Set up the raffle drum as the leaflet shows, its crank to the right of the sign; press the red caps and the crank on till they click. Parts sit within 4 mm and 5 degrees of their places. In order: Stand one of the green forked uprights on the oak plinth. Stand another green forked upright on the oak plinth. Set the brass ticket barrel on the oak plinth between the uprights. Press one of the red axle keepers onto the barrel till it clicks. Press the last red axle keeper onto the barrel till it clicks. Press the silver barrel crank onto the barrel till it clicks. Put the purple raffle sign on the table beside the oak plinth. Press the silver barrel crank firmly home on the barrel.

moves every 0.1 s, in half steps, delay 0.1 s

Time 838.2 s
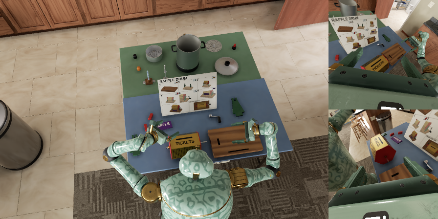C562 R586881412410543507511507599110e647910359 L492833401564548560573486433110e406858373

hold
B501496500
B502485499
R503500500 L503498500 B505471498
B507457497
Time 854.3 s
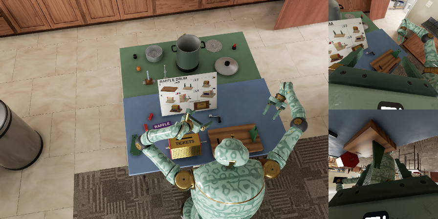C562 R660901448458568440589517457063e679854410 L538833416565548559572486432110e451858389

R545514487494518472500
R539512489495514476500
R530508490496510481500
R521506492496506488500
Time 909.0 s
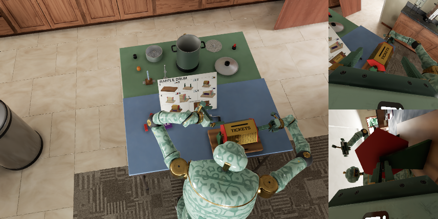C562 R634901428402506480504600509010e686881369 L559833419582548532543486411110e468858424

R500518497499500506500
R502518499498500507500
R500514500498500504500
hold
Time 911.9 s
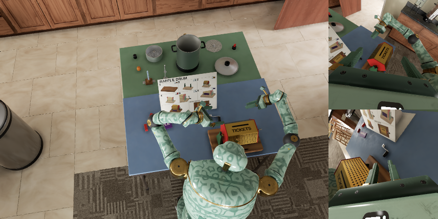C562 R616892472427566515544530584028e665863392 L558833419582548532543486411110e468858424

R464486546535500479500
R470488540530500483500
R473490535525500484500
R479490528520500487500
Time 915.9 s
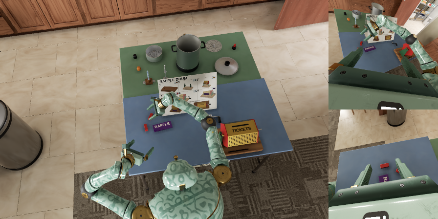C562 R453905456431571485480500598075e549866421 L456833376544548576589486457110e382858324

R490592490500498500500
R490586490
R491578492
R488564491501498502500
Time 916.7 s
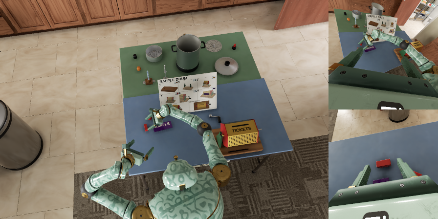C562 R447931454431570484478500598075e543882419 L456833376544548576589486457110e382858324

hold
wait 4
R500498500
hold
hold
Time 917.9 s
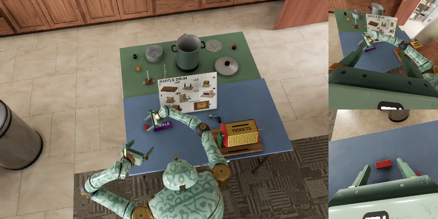C562 R446934453431570484478500598075e541884418 L456833376544548576589486457110e382858324

R486526495
R489522496
R493516498
R496508498
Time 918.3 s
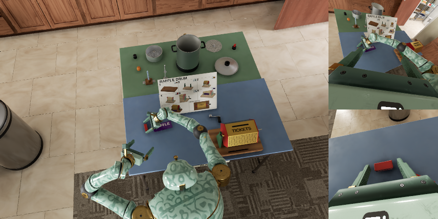C562 R444939452431570484478500598075e538887417 L456833376544548576589486457110e382858324

R499502498500500500460
R500500500500500500460
R500498500500500500460
R502498499500500500460
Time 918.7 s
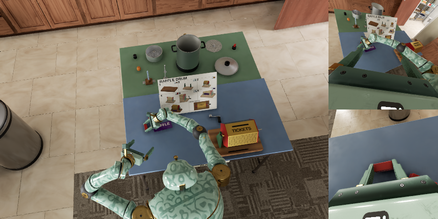C562 R443939452431570484478500598049e537887417 L456833376544548576589486457110e382858324

R502494499500500500490
R502476499500500500490
R504452499500500500490
R513428498
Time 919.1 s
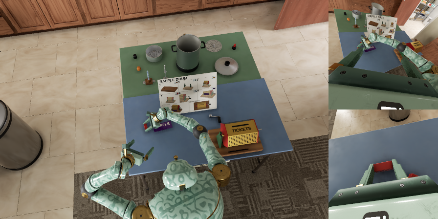C562 R444933452431570484478500598049e539885418 L456833376544548576589486457110e382858324

R522412496
R535396494
R544390490500500500500
R556388481
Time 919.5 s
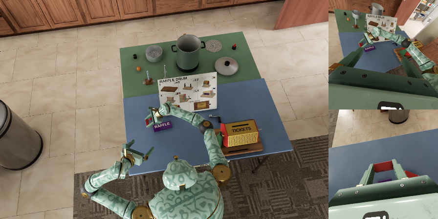C562 R452911451431571485479499598049e550873421 L456833376544548576589486457110e382858324

R563392474
R569398466
R571404462e583448491
R570412461e575452487
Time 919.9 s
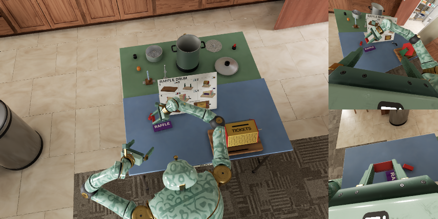C562 R467890444430570486479499598049e568862421 L456833376544548576589486457110e382858324

R566420461e570462483
R562438459e564474482
R561458458e563482481
R555472457
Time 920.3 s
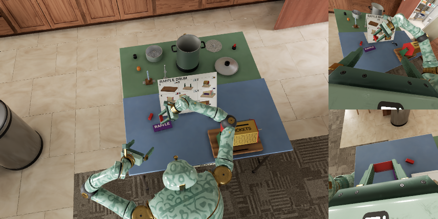C562 R480879435431571485479499598049e582855418 L456833376544548576589486457110e382858324

R548484460
R539490469
R529492476
R517494485498500501500
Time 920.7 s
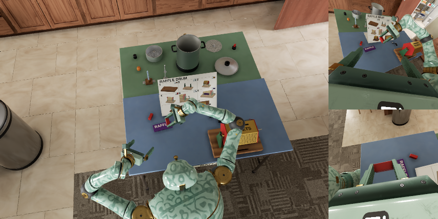C562 R487877430431571485478499598049e591855415 L456833376544548576589486457110e382858324

hold
hold
hold
B501499498
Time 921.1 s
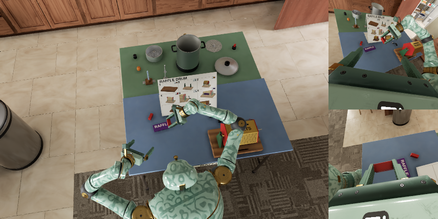C562 R488877429430570485478500598049e592855414 L456833376544548576589486457110e382858324

B503497492
B506493482
B509489472
B512486463
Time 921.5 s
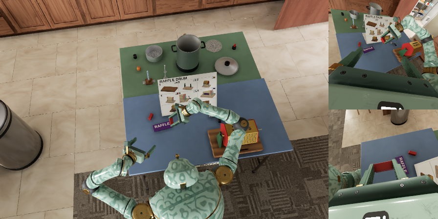C562 R495877433430570488483500599049e599855414 L461833382547548574587486453110e385858334

B514483455
B516480448
B518477442
B520475437
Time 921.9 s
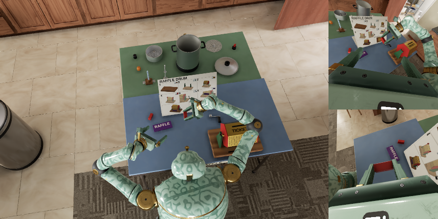C562 R522877445429570499498500600049e622855410 L481833400558548566579486441110e398858363

B521474434
B521473433
B521473432
B521474433
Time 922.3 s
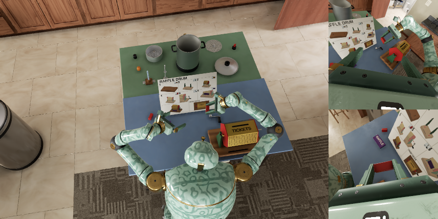C562 R564877455430570514520500598049e650855400 L514833420571548552564486424110e422858398

B520475436
B519476440
B517479445
B515482452
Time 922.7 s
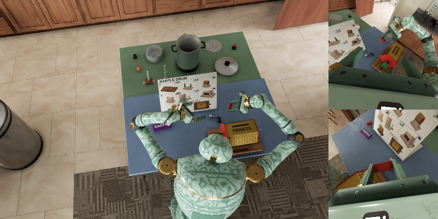C562 R595877456433570525535500594049e674855387 L540833429578548540552486415110e449858426

B512484460
B510488469
B507492478
B504495487
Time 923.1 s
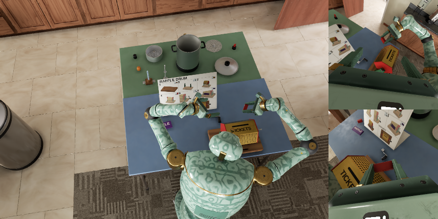C562 R614877454436570532544500590049e685855377 L556833433581548532543486411110e465858438

hold
hold
hold
hold
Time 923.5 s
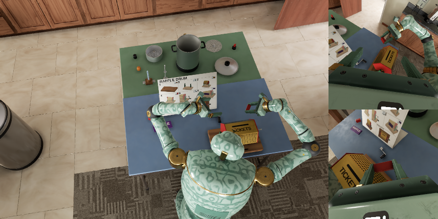C562 R615877454436570532545500589049e687855377 L557833433582548532542486410110e467858439

hold
hold
hold
R509502486501492504500
R520506473500482507500
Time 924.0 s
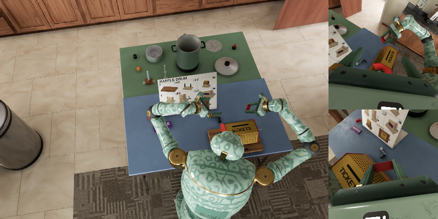C562 R616877452434569530541500591049e687856376 L557833433582548532542486410110e467858439

R529508461501474512500
R533510453502470513500
R538512444503464515500
R545512440502460516500
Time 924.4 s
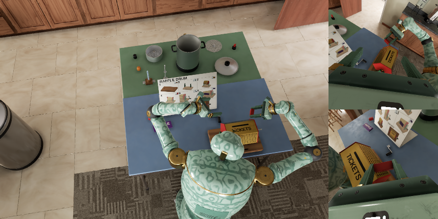C562 R623879444424563517523501597049e691862369 L557833433582548532542486410110e467858439

R545514440502460516500
R543514444502464516500
R536516448501466514500
R531522455501470512500
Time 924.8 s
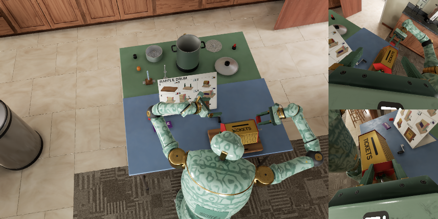C562 R633883431415552494493500600049e693866364 L557833433582548532542486410110e467858439

R516534468500480507500
R503542483500490503500
R494542492
R492534496
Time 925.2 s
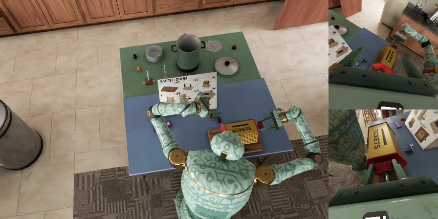C562 R633891428414550488486500599049e693869363 L557833433582548532542486411110e467858439

R496518498
hold
hold
hold
R496506501500498500500
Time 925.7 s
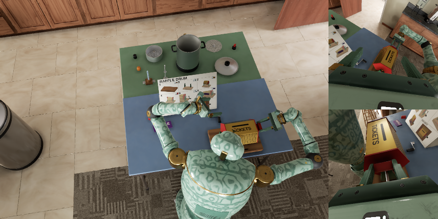C562 R633893428414550488487500599049e693870363 L557833433582548532542486410110e467858439

R494514502
R496516501500498503500
R497512500
R499508498500500500500
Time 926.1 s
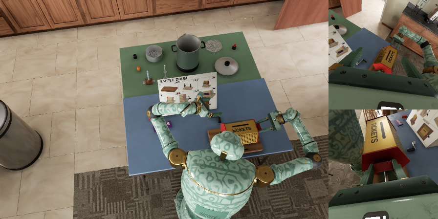C562 R632896428414549487485500599049e693871364 L557833433582548532542486410110e467858439

R499504498
R494500499e500492500
R490500497
hold
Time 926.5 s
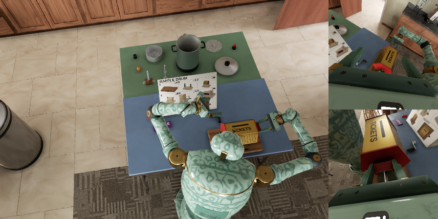C562 R631897428414550487485500599049e693870364 L557833433582548532542486410110e467858439

R496500498
R497502500501500494500
R497504500502500489500
R499504498503500480500
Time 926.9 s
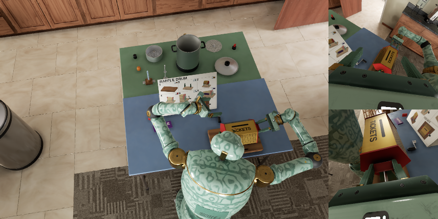C562 R631897428416553488485500599049e693870364 L557833433582548532542486410110e467858439

R499504498504500475500
R499504498504500472500
R499504498504500475500
R500500500503500483500
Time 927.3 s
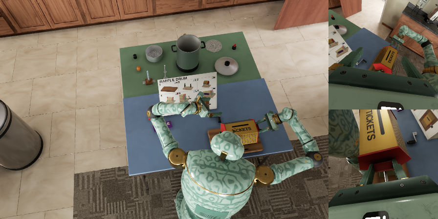C562 R630898428429569490486500599049e693867365 L557833433582548532542486410110e467858439

hold
hold
R499500498
hold
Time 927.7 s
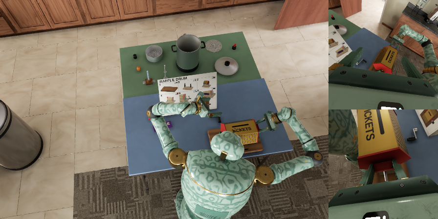C562 R630898428430570490486500599049e693866365 L557833433582548532542486410110e467858439

R499502498
R499506498
R499510498
R500512500
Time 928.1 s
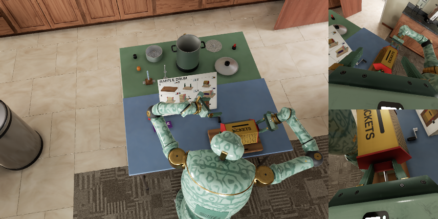C562 R630899428429570490486500599049e693867365 L557833433582548532542486410110e467858439

R500516500
R500522500
R500524500
R500524500
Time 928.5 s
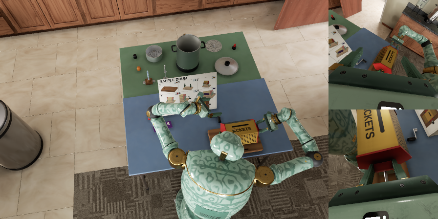C562 R630899428429569490486499599049e693867365 L557833432582548532542487410110e467858439

hold
hold
R499516498
R499506498
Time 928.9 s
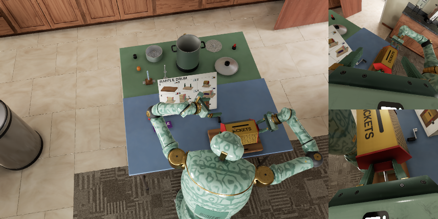C562 R630900428429570490486499599049e693867365 L557833433582548532543486411110e467858439

R499496498
R499486498
R497484500
hold
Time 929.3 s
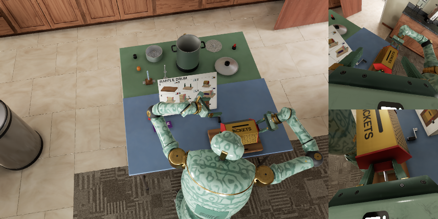C562 R630898428430570490486500599049e693867365 L557833433582548532542486410110e467858439

hold
hold
R500504497
R500510497
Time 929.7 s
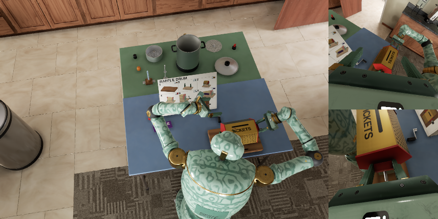C562 R630899428430570490486500599049e693867365 L557833433582548532542486410110e467858439

R500508497
R499502498
R500498500
hold
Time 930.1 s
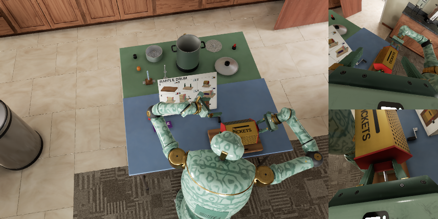C562 R630899428430570490486500599049e693867365 L557833433582548532542486410110e467858439

hold
R499500498500500500523
hold
hold
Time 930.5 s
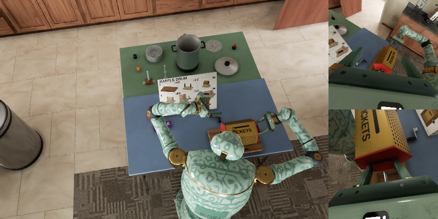C562 R630900428429570490485500599072e693867365 L557833433582548532542486410110e467858439

hold
R502498499
R516482501
R530464503
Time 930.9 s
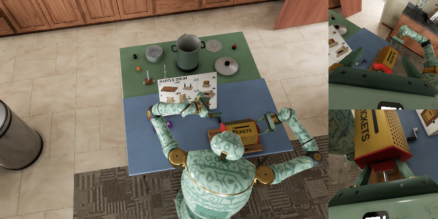C562 R633897428429570490486500599072e693867365 L557833433582548532542486411110e467858439

R542444506
R548432507500504500500
R544436505504522505500
R535448504506542508500
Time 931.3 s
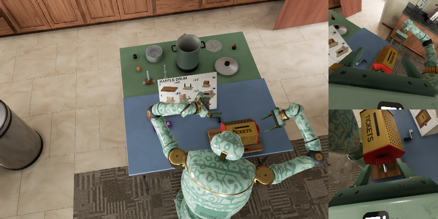C562 R642885429427569499496498600072e693863363 L557833433582548531542486410110e467858439

R530460503508552511500
R527466503508554511500
R527470503508554511500
R527470503508554511500
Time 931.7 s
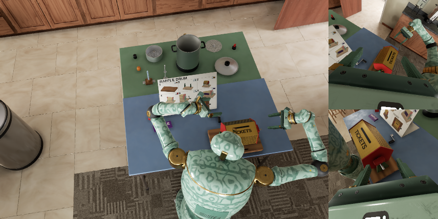C562 R647878430427563528531494595072e696865347 L557833433582548531542486410110e467858439

R528468501510554513500
R531468502508554514500
R531468502507554512500
R531470502508552511500
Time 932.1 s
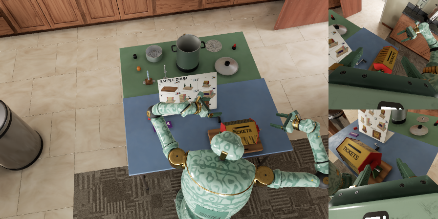C562 R653872431439554558566494575072e696867332 L557833433582548531542486410110e467858439

R530470500508550511500
R529474499507546510500
R526476498506542508500
R522480499506536508500e497508475
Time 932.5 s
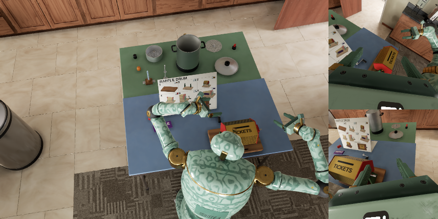C562 R660866431459547578588496548072e694868322 L557833433582548531542486410110e467858439

R519482499505530506500e498510484
R517484500505526506500
R513488498502522506500
R510492497501516504500
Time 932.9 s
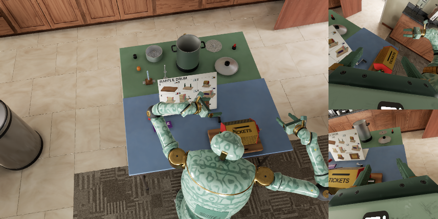C562 R663863431473543586595499530072e693870320 L557833433582548532542486410110e467858439

R506494498501510502500
R502496499
hold
hold
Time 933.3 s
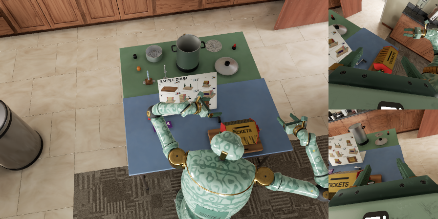C562 R664862431477542588597500525072e693870319 L557833433582548532542486410110e467858439

hold
hold
R500500500
R500502500
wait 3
B499503500
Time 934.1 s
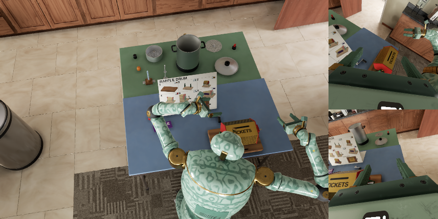C562 R664863431477542588597500526072e693870319 L557833433582548532542486410110e467858439

B496512501
B491524501
B487535502
B484543502
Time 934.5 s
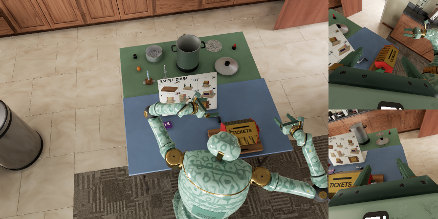C562 R654863430476542588597500526072e684870318 L548833432582548532543486411110e457858438

B484546502
B484544502
B486539502
B489530502
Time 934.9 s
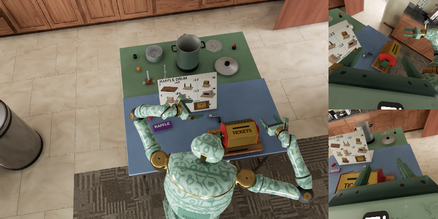C562 R632862428476542587596500526072e664870317 L525833429582548532543486411110e436858435

B493518501
R504502499
hold
hold
